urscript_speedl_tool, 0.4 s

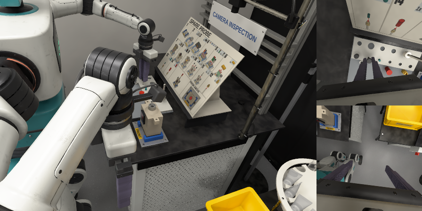R -53 429 283, 0 100 0, 35 0 -93, 128. L -18 598 952, 0 100 0, 66 0 -75, 18. Base. Camera 653, 6 63 78, 100 -9 0

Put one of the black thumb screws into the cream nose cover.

speedl(in_tool([0.000, 0.000, 0.000, 0.00, 0.00, 0.00]), a=5) # right
rq_move(0) # right
speedl(in_tool([-0.109, 0.150, -0.112, -0.01, 0.02, -0.70]), a=5) # left
rq_move(238) # left
set_base([0.000, 0.000, 0.000])
